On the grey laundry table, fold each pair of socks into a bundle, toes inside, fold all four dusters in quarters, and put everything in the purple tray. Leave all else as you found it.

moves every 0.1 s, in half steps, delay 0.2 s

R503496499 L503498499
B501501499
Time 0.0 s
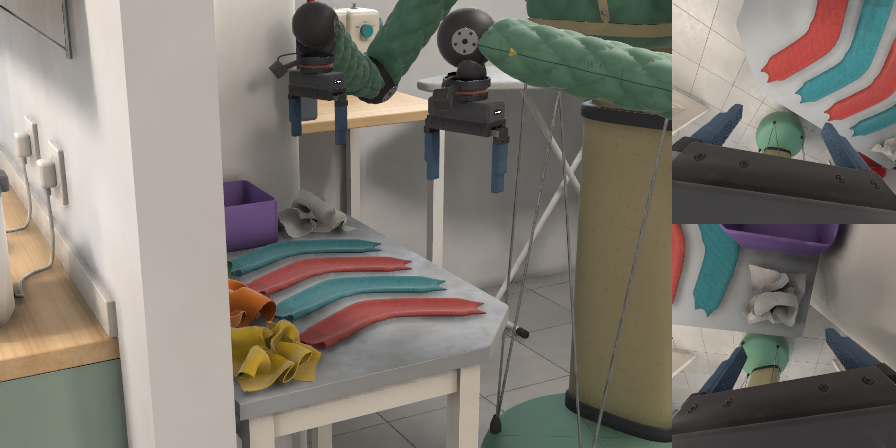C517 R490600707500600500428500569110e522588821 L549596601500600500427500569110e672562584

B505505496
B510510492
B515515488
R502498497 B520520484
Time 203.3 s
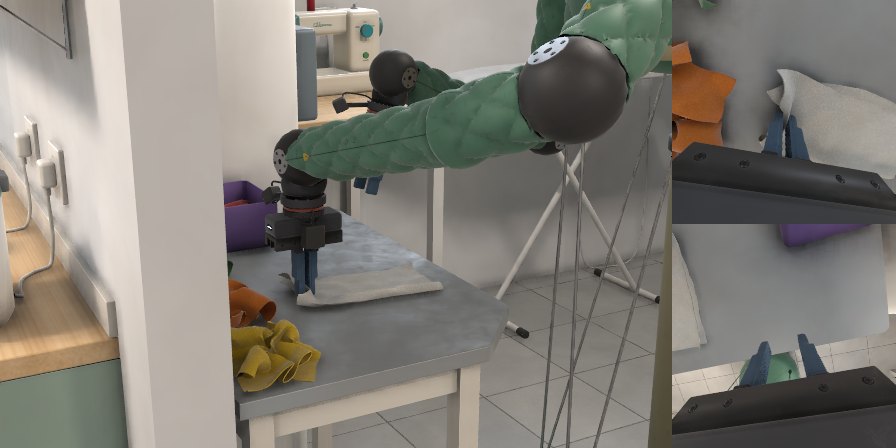C517 R512618678475596488456500590039e614608765 L488639601499600500590501544006e569544513

L532464513496500506500
L535460515496500508500
L540456513496502510500
L544454514496502512500
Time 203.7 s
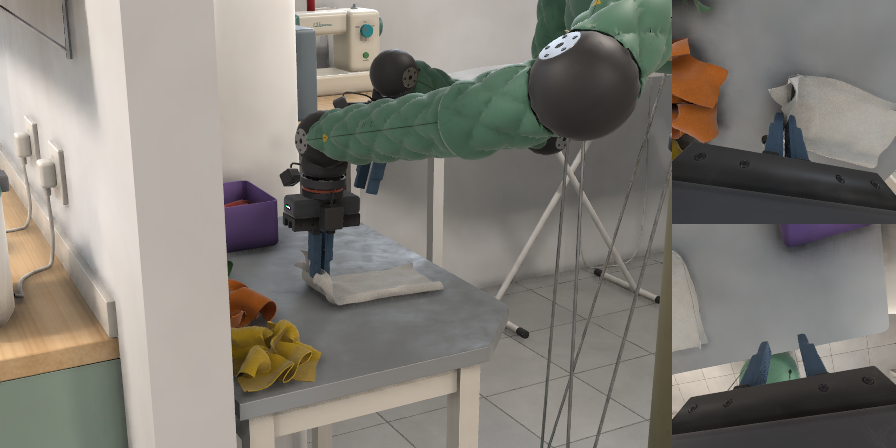C517 R512618678475596488456500590039e614608765 L494632604494600497589507544004e571543509

L545454516496502512500
L545462516494500510500
L541474515494500510500e502494496
L538490513494502512500
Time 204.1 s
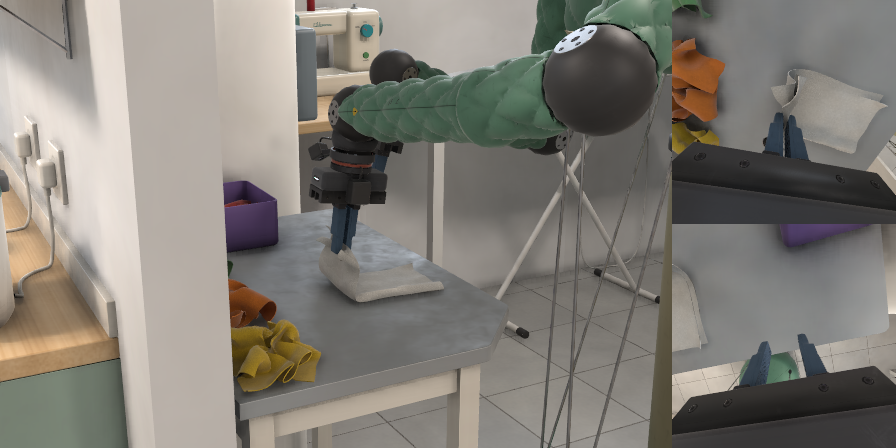C517 R512618678475596488456500590039e614608765 L503623607486599494589516543004e575540505

L534504511494502514500
L532518511494502514500
L532524509493502516500
L530526509493502516500
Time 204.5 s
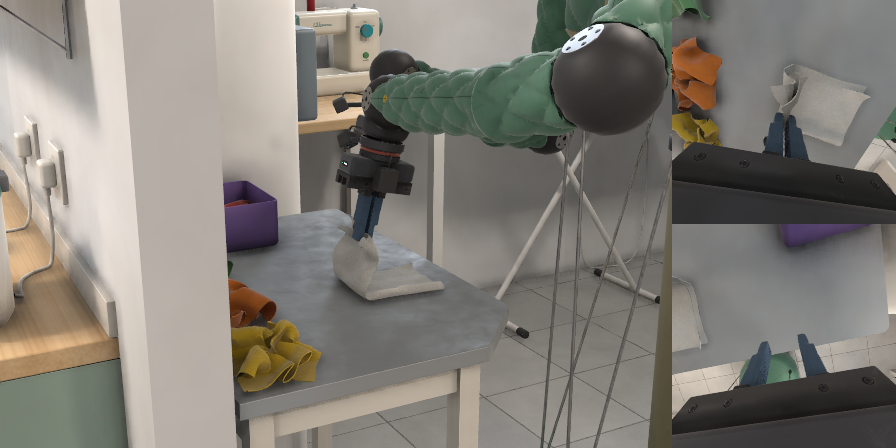C517 R512618678475596488456500590039e614607765 L511620609477597490588525541004e577541504

L528526509494502514500
L528526511494500514500
L530528513494500512500
L532528513494500512500
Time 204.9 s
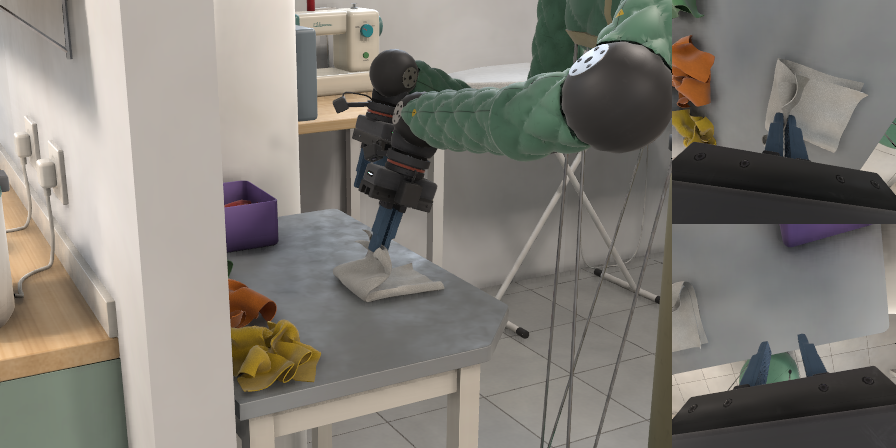C517 R512618677475596488456500590039e614607765 L517626611467593486585536538004e580546506

L530526513494500512500e504522512
L524522509496500512500
L518516507496500512500
L512510504
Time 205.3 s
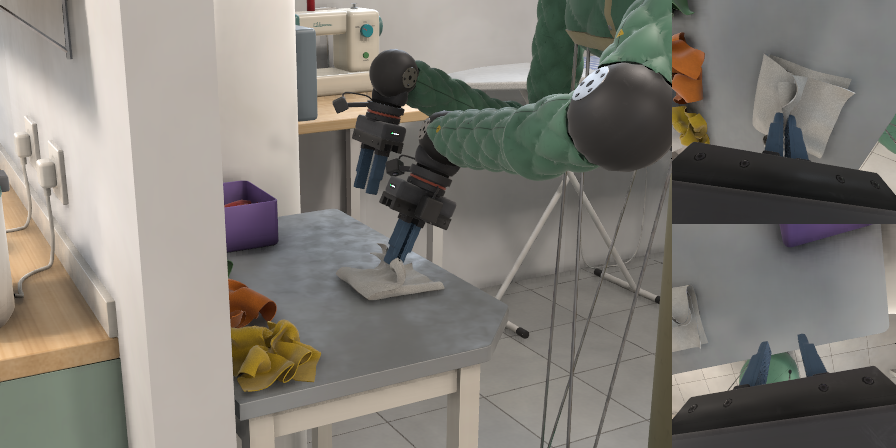C517 R512618678475596488456500590039e614607765 L523632614459589481581545537004e582552508

hold
hold
hold
hold
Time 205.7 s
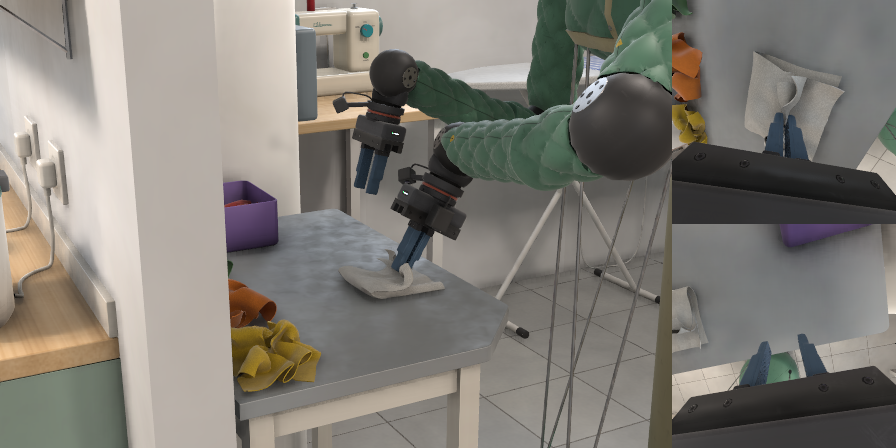C517 R512618678475596488456500590039e614607765 L525635615454587480579550536004e583554510

L510496504
L518498507
L522500509
L520500509500500500510
L514498506500500500505
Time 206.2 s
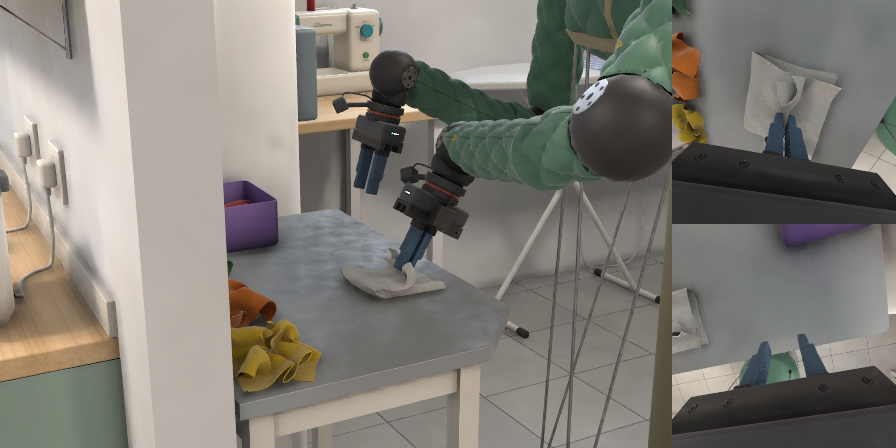C517 R512618678475596488456500590039e614607765 L527635615454587480579550536004e583555510

L508498502500500500511
hold
L504500502
L512498506
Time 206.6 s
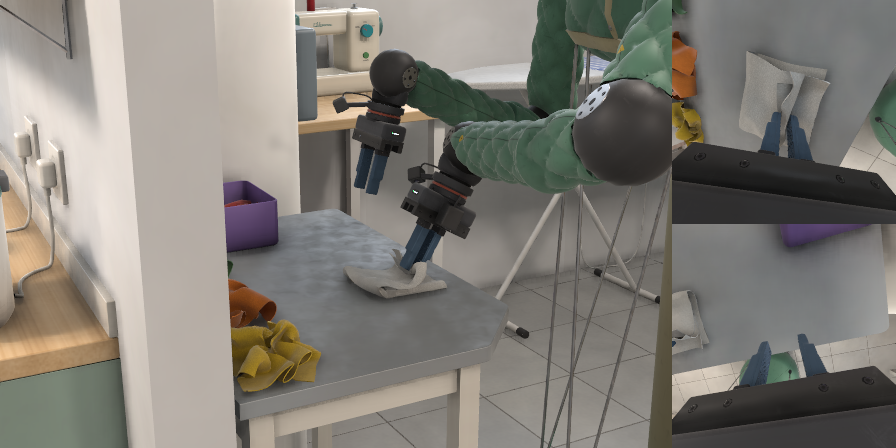C517 R512618678475596488456500590039e614607765 L529635617455587480579550536013e584556510

L522496509
L532494513e500506506
L535494517e498508508
L535494517500500500503
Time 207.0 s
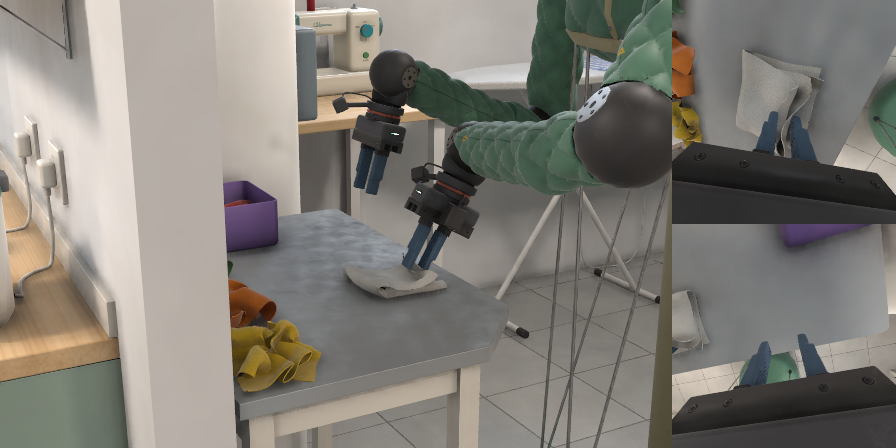C517 R512618678475596488456500590039e613607765 L532635618455587480579550536018e585557510

L531492515500500500506
L526484513504500492500
L518476509509500482506
L514466506509500476500
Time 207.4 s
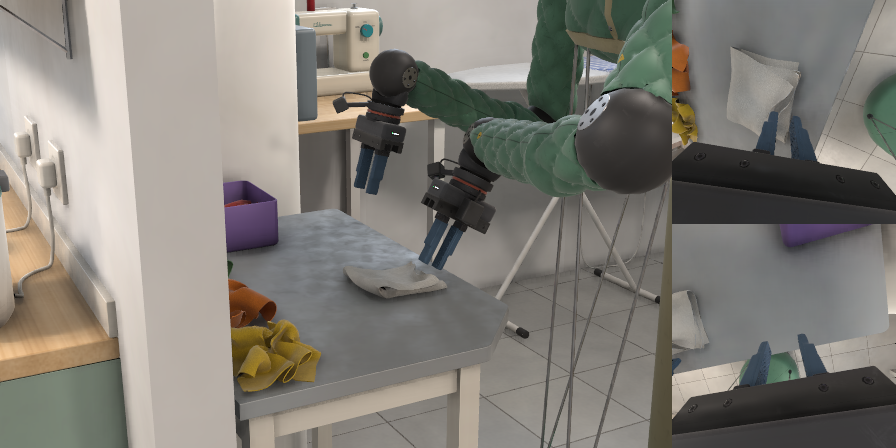C517 R512618678475596488456500590039e613608765 L539634621455587480579550536023e585559512

L512464506509500476504
L508468506511500478500
L504476504511500476505e490476488
L492486498511498476500
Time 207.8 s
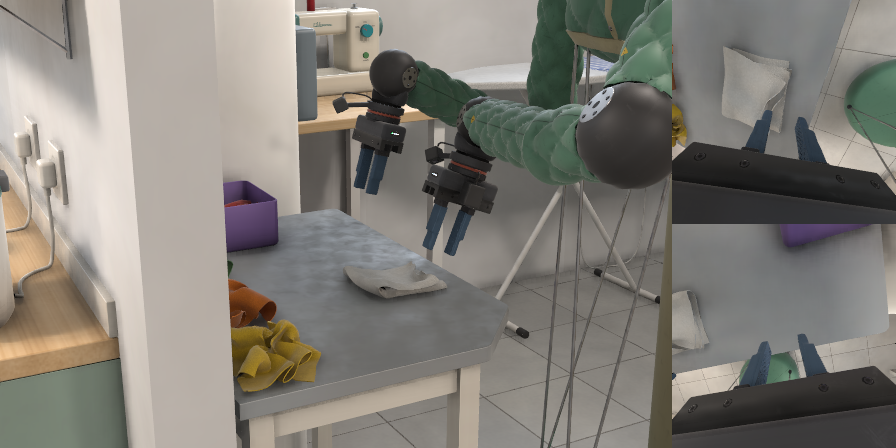C517 R512618677475596488456500590039e613608765 L542628623468594485585535538033e585557510

L478494493511496476505
L472498489513494474500
L470498489513496476500
L482496493507498484500
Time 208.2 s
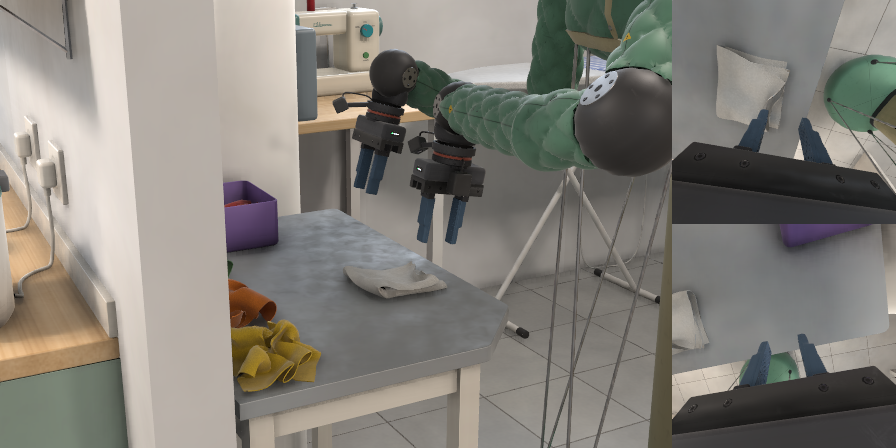C517 R512618678475596488456500590039e613607765 L540625622485599493589517542043e583552508

hold
hold
hold
hold
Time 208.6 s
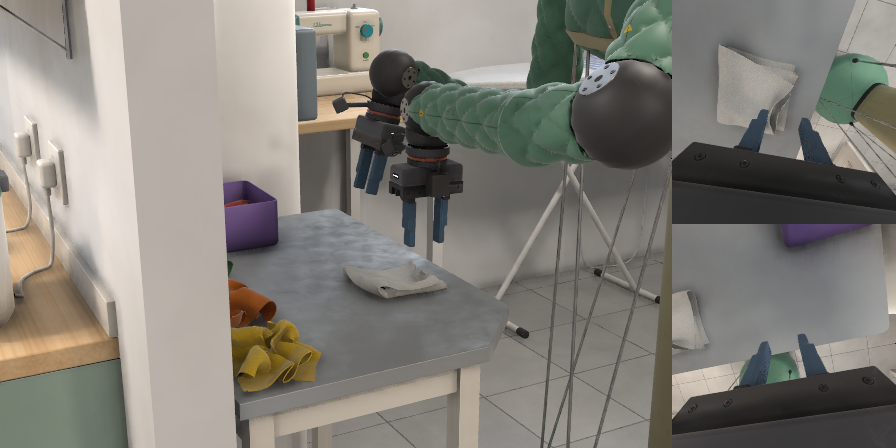C517 R512618677475596488456500590039e614607765 L535625621497600498590503544043e583550507

L498512500502500500500
L496526500502500498503
L494536500
L494538502500500498500
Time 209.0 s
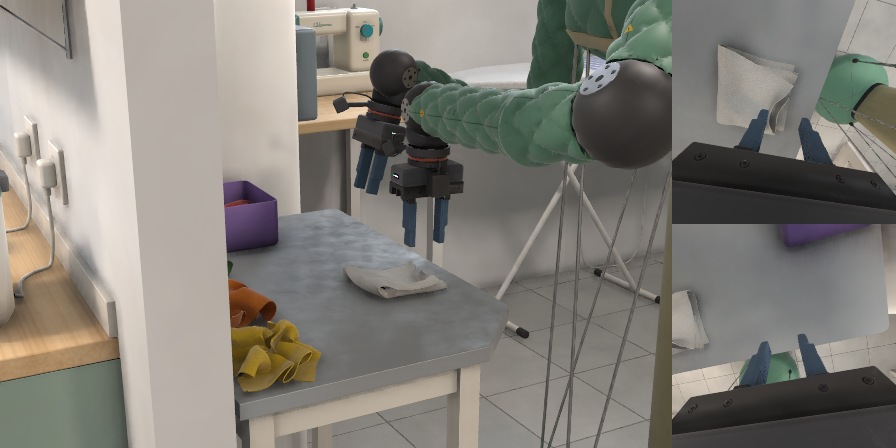C517 R512618678475596488456500590039e614607765 L535626621497600499590503544043e583551507

L496538502502500498500
L498536500502500498500
L500532500e496508508
L502526500
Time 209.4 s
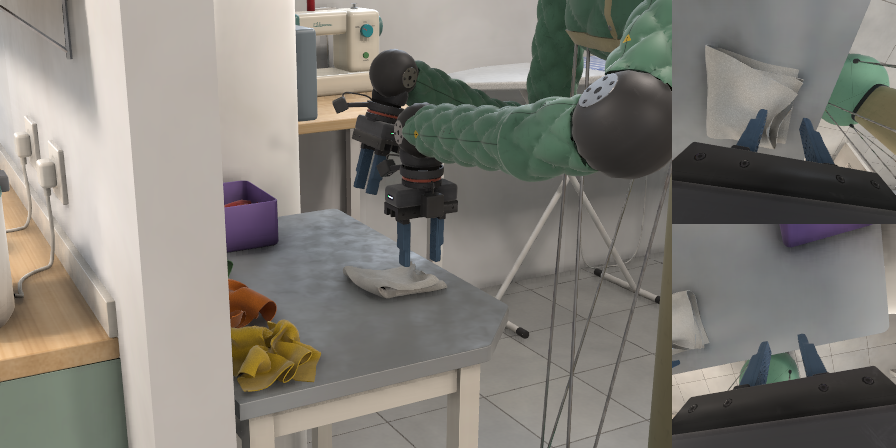C517 R512618677475596488456500590039e614607765 L534635621499600500590501544046e584554509

L502514500
hold
L502502500500500498494
hold
